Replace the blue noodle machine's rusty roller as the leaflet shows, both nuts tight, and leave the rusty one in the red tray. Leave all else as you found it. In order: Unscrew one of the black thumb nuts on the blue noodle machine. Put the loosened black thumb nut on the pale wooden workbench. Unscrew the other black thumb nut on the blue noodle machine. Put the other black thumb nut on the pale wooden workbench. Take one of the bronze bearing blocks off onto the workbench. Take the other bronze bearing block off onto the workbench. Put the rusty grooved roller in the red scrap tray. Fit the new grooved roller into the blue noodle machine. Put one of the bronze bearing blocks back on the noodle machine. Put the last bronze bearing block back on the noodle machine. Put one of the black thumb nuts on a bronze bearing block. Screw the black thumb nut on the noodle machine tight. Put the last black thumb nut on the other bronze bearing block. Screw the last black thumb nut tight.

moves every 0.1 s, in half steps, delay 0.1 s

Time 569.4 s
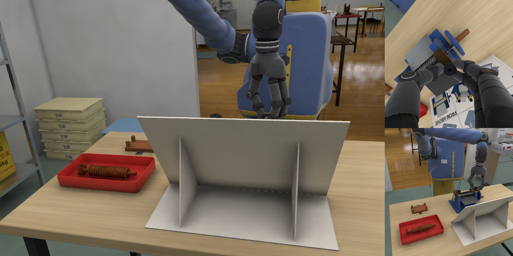C522 R548580464500600500547499412020t500478676i515520677m485521677e481481552

R504500499500592500500e490528486
R504500501500586500500e499504497
R504500501500584500500e506492502
R502500501500556500500
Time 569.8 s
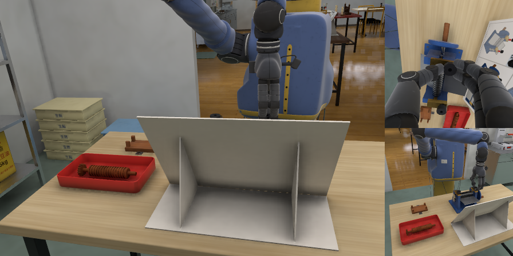C522 R548580464500600500480500402020t500478676i515520677m485521677e480484550

hold
R502500501
R502500501500500500500
hold
Rt500517494i500489496m500488496
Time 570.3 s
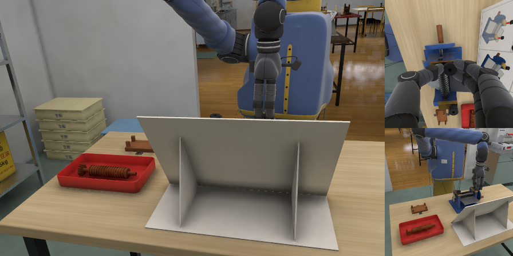C522 R548580464500600500463500407020t500478676i515520677m485521677e480484550

R502500501500496500500t500507498i500495499m500495499e506494502
R502500501500492500500t500499500i500501500m500501500e511484505
R502500501500480500500t500498500i500502500m500502500e514478509
R502500501500462500500t500497500i500503500m500503500
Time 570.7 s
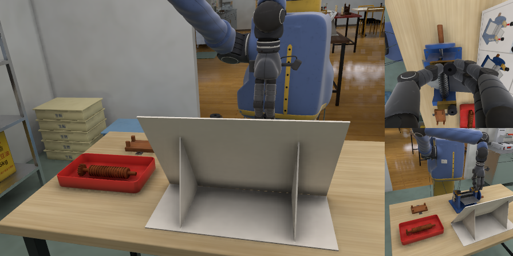C522 R548580464500600500467500406023t500476676i515521678m485522678e481482551

R502498501500438500500t500497500i500504500m500504500
R502498501499416502500t500495500i500506500m500505500
R502496501499406502500
R504496501500404500500e516478509
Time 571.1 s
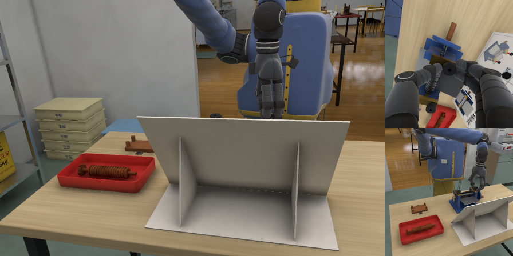C522 R548581464500600500519500402032t500472676i515526678m485526678e484478553

R502496501500406500500
R502496501499402502500e520474510
R503496499499400502500
R504496499500402500500e523472513
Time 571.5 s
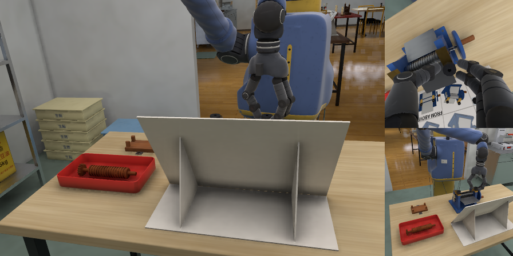C522 R548580464500600500580500441036t500470676i515528678m485528678e488472556

R504496499500402500500
R502496501498402499500e525472514
R502496501498400499500
R504498501499400502500
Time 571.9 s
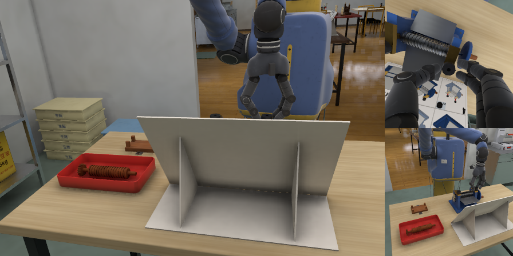C522 R548580463500600500600500503036t500470676i515528678m485528678e494464559

R504498501499398502500e536472511
R504498501500398500500
R504496501498396499500
R502496501497396501500e540472514
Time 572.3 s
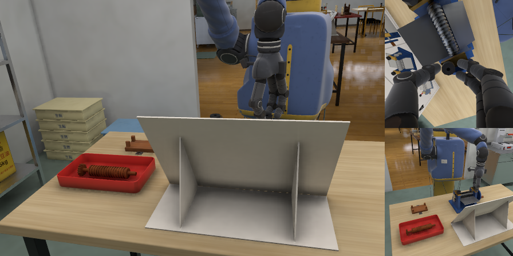C522 R548580463500600501561499579036t500470676i515528678m485528678e501458562

R502496501499398502500
R506496502500396500500
R504498501500394500500e542476513
R502498501498394499500
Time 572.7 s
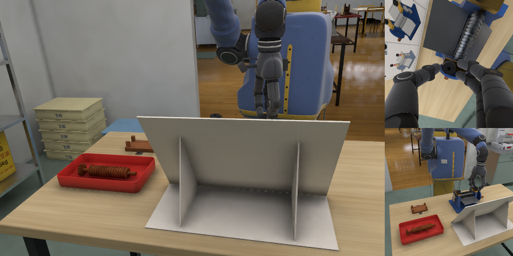C522 R548580463500600500495500600036t500470676i515528678m485528678e510451566

R504496501497392501500
R501498503497392501500e553480512
R504496501500394500500
R504496501500396500500
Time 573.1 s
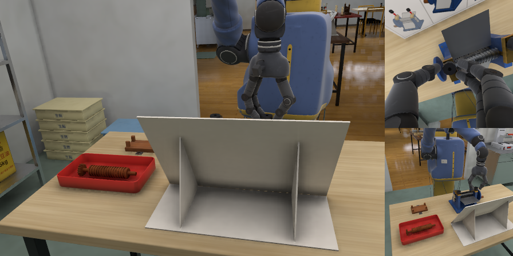C522 R548580463500600500423500563036t500470676i515528678m485528678e522445570

R501498503500400500500
R501498503499406502500e523498501
R501498503499408502500e501502496
R501498503500430500500
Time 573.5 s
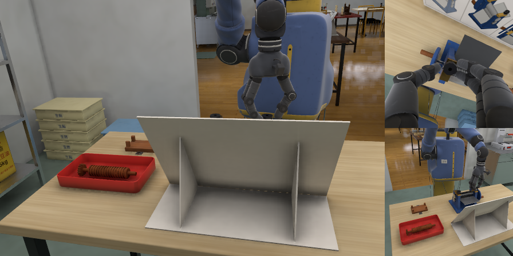C522 R548580464500600500402500482036t500470676i515528678m485528678e531443572

R502498501500468500500
hold
hold
hold
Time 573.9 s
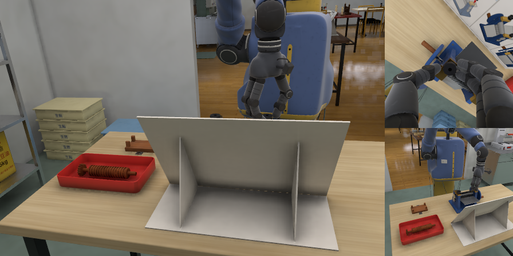C522 R548580464500600500408500460036t500470676i515528678m485528678e532443572

Rt500505500i500496500m500496500
hold
Rt500505500i500496500
Rt500505500i500496500m500496500
Rt500504500i500496500m500496500
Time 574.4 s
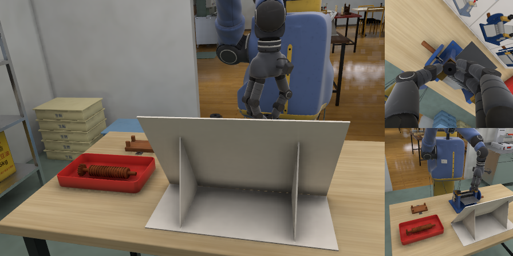C522 R548580464500600500408500460028t500475676i515525678m485524678e532443572

Rt500499500i500496500
Rt500505498i500498499m500497499
Rt500515494i500491496m500490496
Rt500524490i500484494m500483494
Rt500525489i500483494m500481493
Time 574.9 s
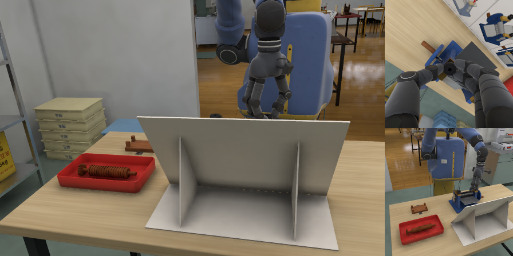C522 R548580464500600500408500460022t500478676i515521677m485522677e532443572

R502496501500512500500t500525489i500482494m500481493e471510491
R502496501500534500500i500483494e438520483
R500498500501558498500t500523490e419530477
R500498500501578498500t500522490i500484494m500483494
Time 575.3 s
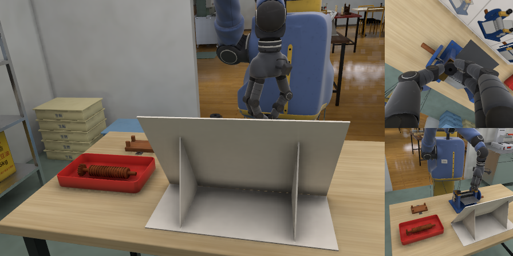C522 R549580464500600500404500472019t500480676i515520677m485521677e525444571

R502496501500590500500t500521491i500485495m500484495
R502498501500596500500t500521491i500486495m500485495
R501498503500600500500t500519492i500487495m500486495
R501498503500604500500
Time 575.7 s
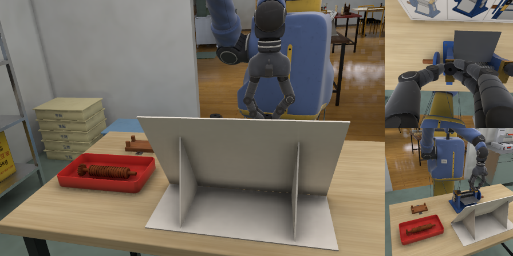C522 R549580463500600500407501536019t500479676i515520677m485521677e512450567

R501498503501606498500t500518493i500488496m500488496
R503498503503606499500i500489496
R503498505502604501500e470534476
R503500503500602500500t500517493i500490497m500489496
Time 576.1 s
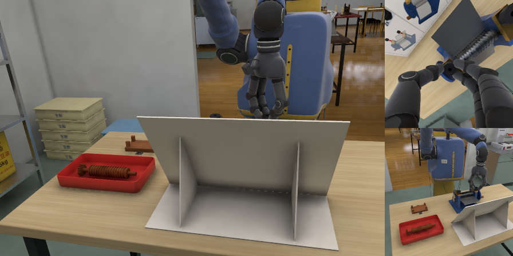C522 R548580463501600500462501593019t500478676i515519677m485520677e501457563

R505500504500600500500i500491497m500490496e471534478
R503498505503600499500
R505500504503598499500t500517493i500492497
R505500504502598501500e477532480
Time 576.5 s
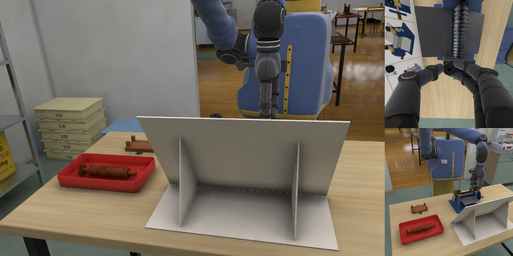C522 R548580463500600499529501596019t500478676i515519677m485520677e494464560

R505500504500594500500i500491497e486524485
R505500504500586500500t500518493e491518489
R505500504503584499500
R507500504503588499500e484528483
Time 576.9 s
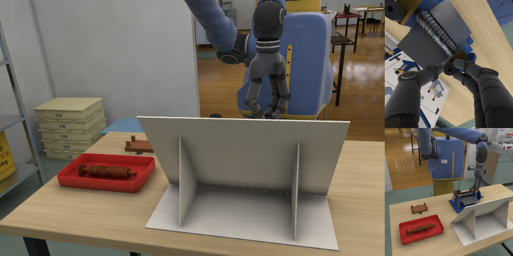C522 R547580463500600499586501551019t500478676i515519677m485520677e490469557

R507500504501594498500e482530484
R508500502500598500500e481534481
R508500502500596500500e483534480
R508500502500596500500e484532483
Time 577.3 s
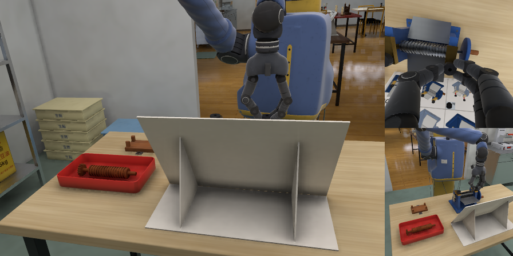C522 R547580463500600500597500475019t500478676i515519677m485520677e485475554

R506500502501594498500e486532483
R506500500501596498500i500490497m500488496
R506500500501596498500e488530484
R506500500500596500500
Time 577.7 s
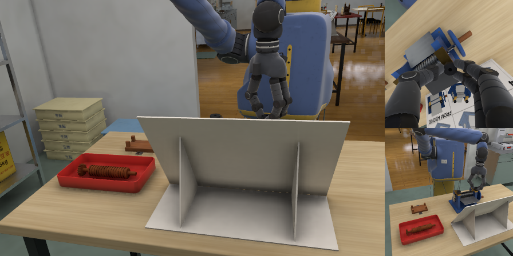C522 R547580464500600500562500422019t500479676i515520677m485521677e482481552

R506500500500592500500
R506500500500586500500e500508494
R504500499500582500500e508490502
R504500499500556500500
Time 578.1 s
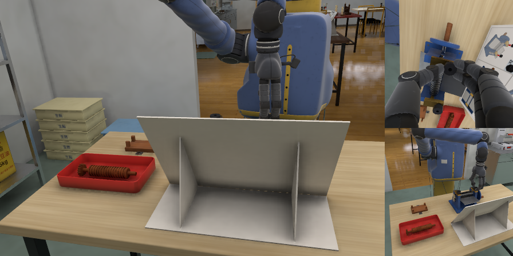C522 R548580464500600500487500401019t500479676i515520677m485521677e480485550

R503500499500522500500
hold
hold
R503500499500496500500t500510496i500494498m500493498e505490504
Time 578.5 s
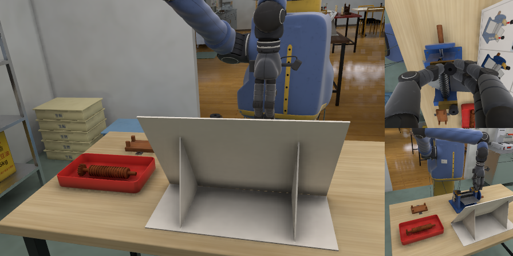C522 R548580464500600500463500407019t500479676i515520677m485520677e480484550

R503500499500490500500t500502500i500499500m500499500e512478508
R503500499499476502500t500499500i500501500m500501500e512480508
R504500501499458502500t500498500i500503500m500503500
R502500501500434500500t500497500i500504500m500504500
